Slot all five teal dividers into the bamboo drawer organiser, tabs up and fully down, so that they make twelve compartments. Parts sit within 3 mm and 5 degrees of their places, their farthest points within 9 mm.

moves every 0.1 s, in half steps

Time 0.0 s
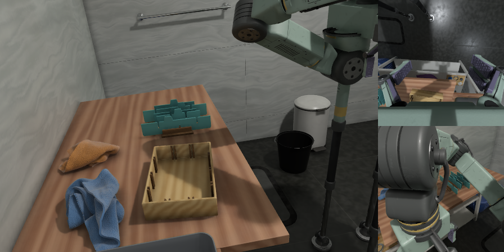C526 R602567414500600500522500403120e535534468

R500500500500500500476
R492502506500506500500
R478504515500514500500
R453506529500530500500
R429508545500546500500
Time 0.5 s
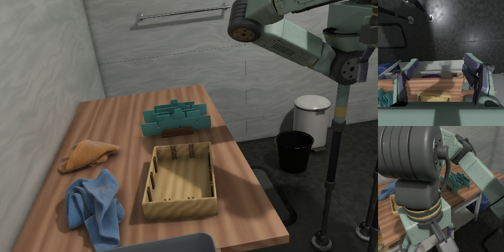C526 R595568418500600500507500400096e533534475

R409512557500558500500
R395514566500568500500
R393514569501570501500
R388516570503572500500
R388514570501572501500
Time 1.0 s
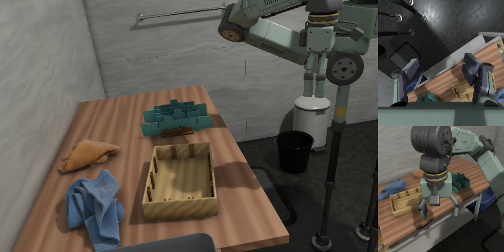C526 R568572436501600500448500415096e530541509

R390514569501572501500
R391514570501572501500e549498622
R390516569501572501500e562484612
R388514570501572501500e557492593
R390514569500572500500
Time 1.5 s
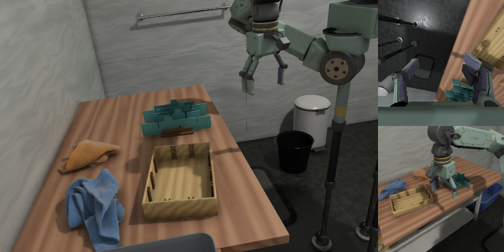C526 R542575453501600500409501459096e542543538

R387516569500572503500
R386516571500572503500
R390516569501572501500
R387516569501574501500
R388514568501570501500
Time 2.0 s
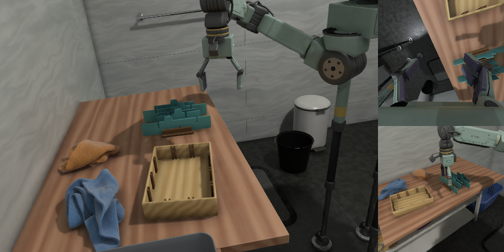C526 R511580473501600500404501529096e550544550

R388514568501570501500
R387516569501572501500
R388516568502572504500
R388516568502572504500
R390516566501570501500
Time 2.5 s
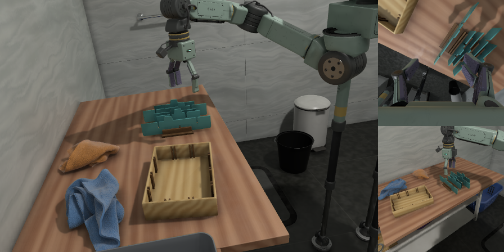C526 R482584492501600500442501582096e550544549

R394514562501568501500
R408512553503558503500
R422510544502550504500
R437508534500540503500
R454506522501528501500
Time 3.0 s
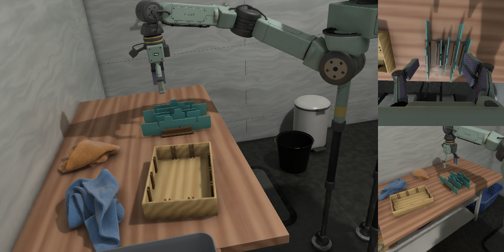C526 R461586505501600499485501599096e542545541

R471504513501518501500
R485502505
R493500502501502501500
R497500497501500501500
hold
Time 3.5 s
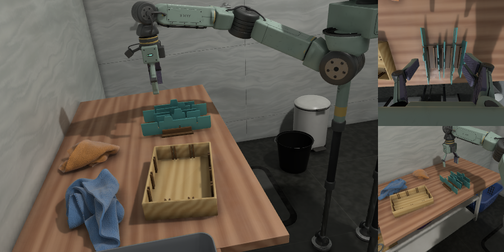C526 R458587506500600500491500600096e540546539

hold
R503500500500500500460
R514504500500498500460
R528508497500498500460
R544512498500496500460
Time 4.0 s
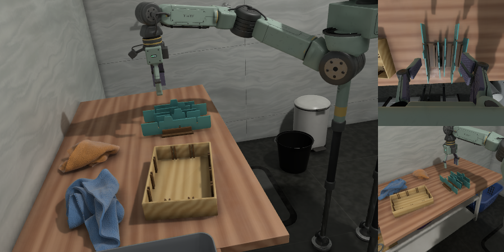C526 R461588506500600500490500600086e542546541

R554518496500496500460
R552522497500496500460
R545528496499496499460
R532532498499496499460
R521534498499498499460
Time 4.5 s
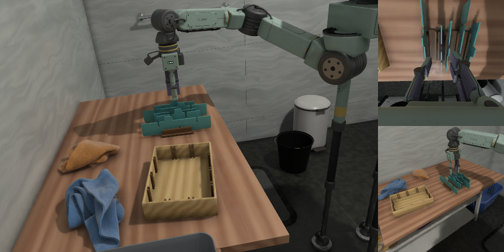C526 R474595505499600500486500599037e550547551

R511528500
R504520501
hold
R500502500
hold
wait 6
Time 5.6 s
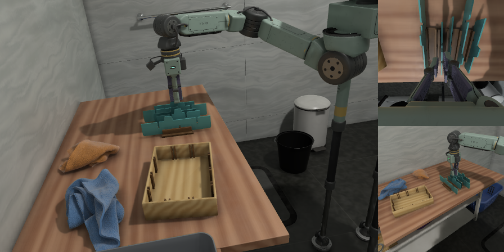C526 R475598505500600500486500599011e551549553

R499512501
R499526501
R500534503
R501532501
R500530500
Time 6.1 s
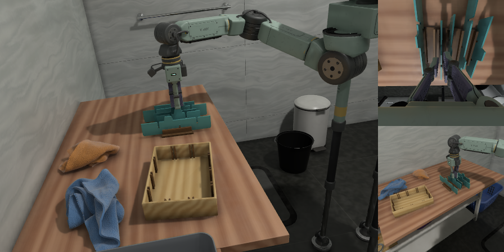C526 R475605505500600500486500599011e551551554

R500528500
R500522500
R500516500500500500489
hold
R500502500
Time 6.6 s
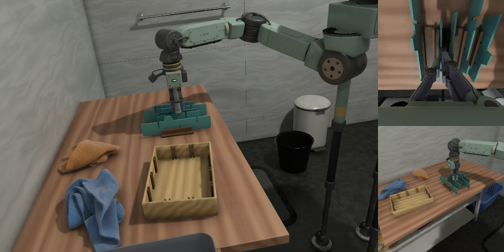C526 R475609505500600500486500599003e551554555

hold
hold
hold
hold
hold
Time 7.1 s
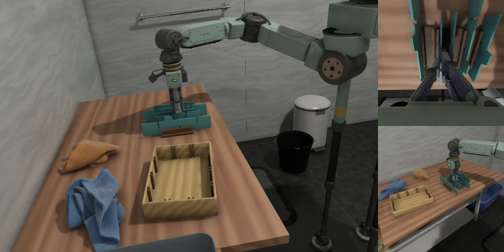C526 R475609505500600500486500599003e551554555

R500496500
R500482500
R500462500
R500438500
R500422497
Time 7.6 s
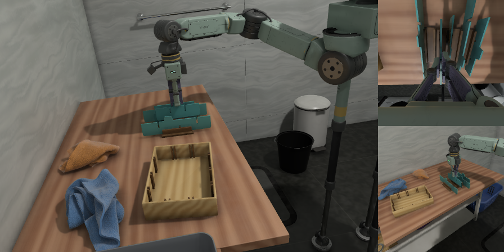C526 R475600506500600500486500599003e551550554

R501422482
R503438459
R505460422500502500500
R507476391500506500500
R510490371500506500500
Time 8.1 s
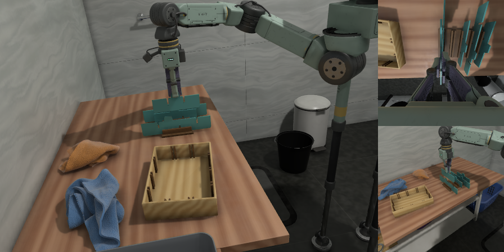C526 R476588487500600500489500599003e547543545

R508498367500506500500
R508502367500506500500
R508502367499506501500
R510500368499506501500
R510498368
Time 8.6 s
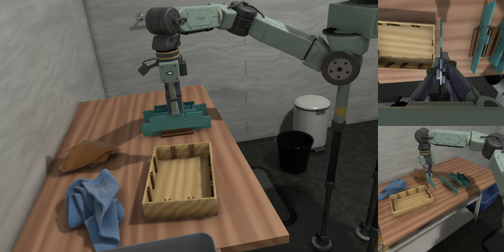C526 R478588456500600500494500600002e535540524

R508500367500504500500
R508502372500506500500
R509504384499506501500
R506506398499504501500
R505512419499504501500
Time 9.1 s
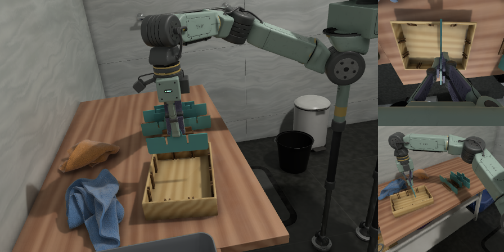C526 R480588423500600500498500600002e528541498

R504518438
R502522466
R500520489
hold
hold
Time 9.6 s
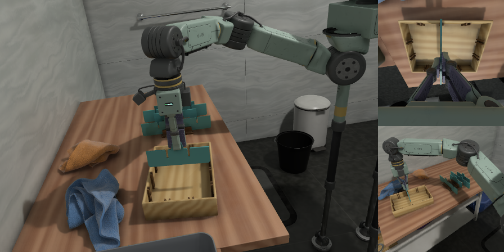C526 R480593415500600500499500600002e527544492

R500500500
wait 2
R501502501
R501506501
R500510503
R499510501
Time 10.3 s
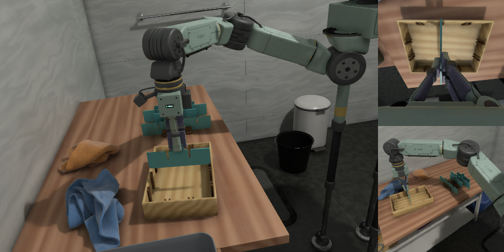C526 R481595415500600500499500600002e527544492

R500510500
R500512500
R500512500
R500512500
R500512500
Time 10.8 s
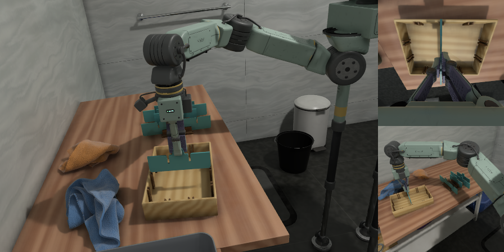C526 R481598415500600500499500600002e526545493

R500512500
R500512500
R500512500
R500512500
R500512500
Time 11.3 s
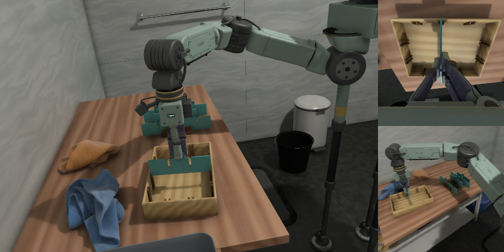C526 R480600415500600500499500600002e526546493

R500514500
R500514500
R500516500
R500516500
R500516500
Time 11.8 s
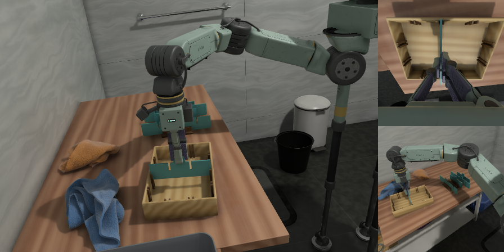C526 R480604415500600500499500600002e526548494

R501514499
R501514499
R500514500
R500516500
R500516500
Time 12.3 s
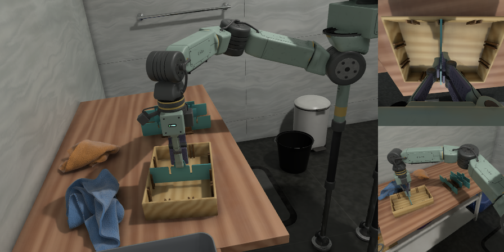C526 R480607415500600500499500600002e525549494

R501514499
R501514499
R500514500
R500516500
R500514500
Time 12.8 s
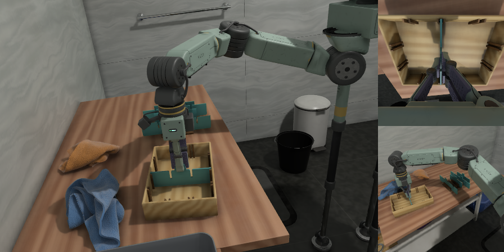C526 R480610415500600500499500600002e525550494

hold
hold
R500500500
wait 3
R500500500500500500510
R500502500
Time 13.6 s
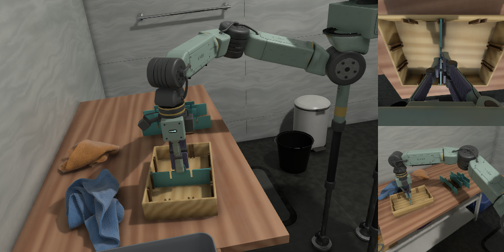C526 R480610415500600500499500600009e525551494

R500504500
hold
hold
R501490499
R501474499
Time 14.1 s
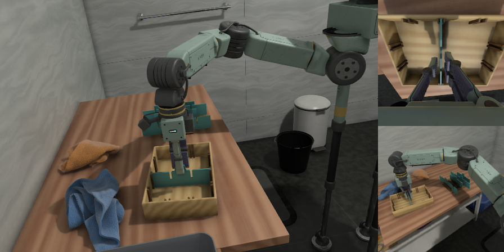C526 R480610415500600500499500600016e525551494

R500452503501498501500
R499434513
R498432537
R496444571
R497468599499498499500
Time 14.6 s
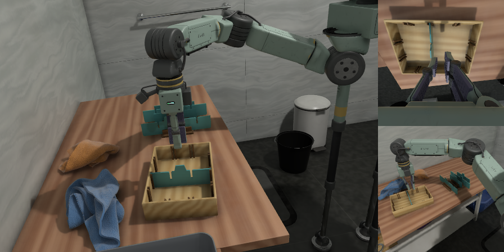C526 R480594425499600500498500600016e527544499

R496484618
R494496625501496499500
R494500627
R496500626501498499500
R496500626500498500500
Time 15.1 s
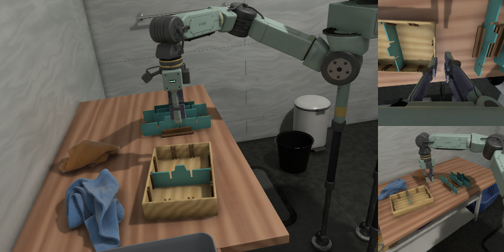C526 R479593455499600500496500600016e535541526

R494500625500496500500
R493500626
R494502627501498499500
R494500627501498499500
R494500625501496499500
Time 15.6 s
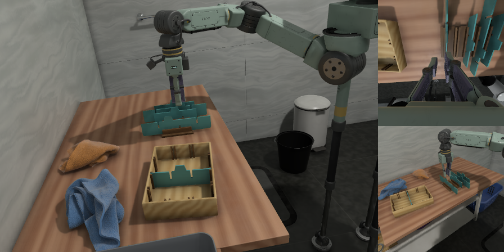C526 R478593488499600500493500600016e547543546

R494500622
R495504612500498500500
R497506599500498500500
R496512582
R497516564501498499500
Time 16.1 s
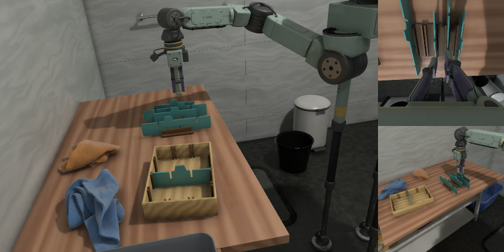C526 R477595516500600500491500600016e557546557

R498520537
R499518516
R500514503
hold
hold
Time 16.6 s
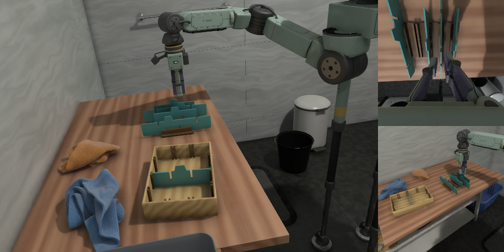C526 R477598521500600500490500600016e558548559

hold
hold
R500512500
R500524500
R500532500
R500534500
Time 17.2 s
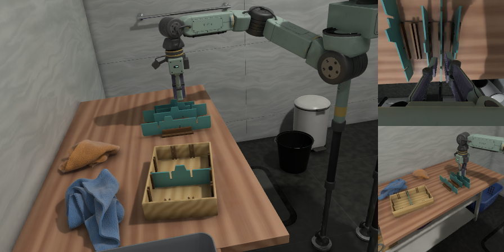C526 R477603521500600500490500600016e558550560

R500532500
R500528500
R500520500
R500514500500500500484
R500508500
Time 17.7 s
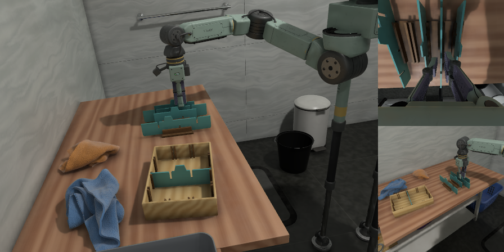C526 R477609521500600500490500600014e558553560

hold
hold
hold
hold
hold
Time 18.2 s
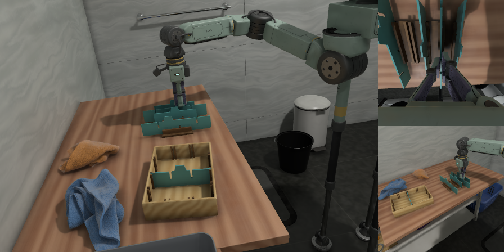C526 R477609521500600500490500600003e558553561

hold
R500496500
R500482500
R500464500
R500440500
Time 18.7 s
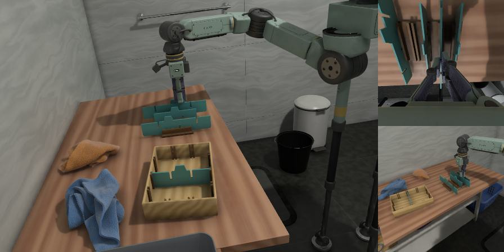C526 R477604521500600500490500600003e558551560

R500422497
R502420483500492500500
R505432463501484501500
R508458428500468500500
R512478398500454500500
